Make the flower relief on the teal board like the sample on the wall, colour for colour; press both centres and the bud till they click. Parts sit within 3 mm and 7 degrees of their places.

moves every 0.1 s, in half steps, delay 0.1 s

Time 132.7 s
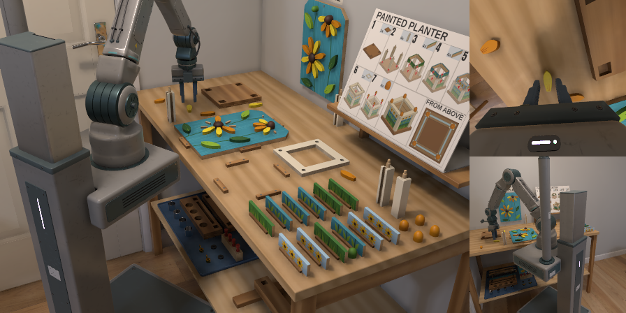C529 R459676678499600500600500510032e438554621

R498518500
R498528500500498500500
R500528500
R500524500
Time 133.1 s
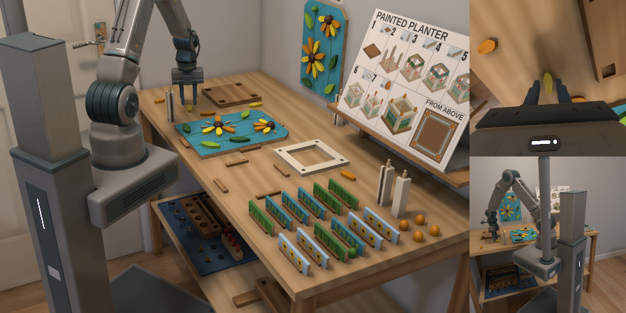C529 R458679678499600500599500510032e438555622

R500516500
R500508500
hold
hold
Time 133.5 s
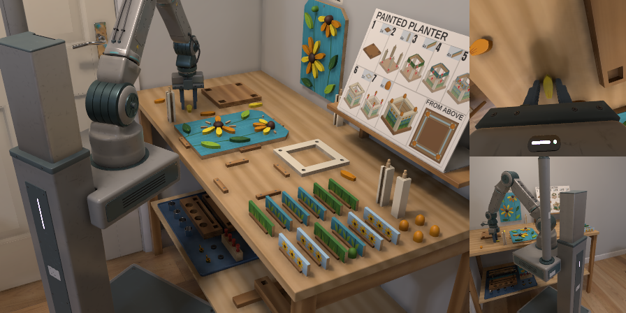C529 R458682678500600500599500510032e439557624

R500500500500500500468
hold
hold
hold
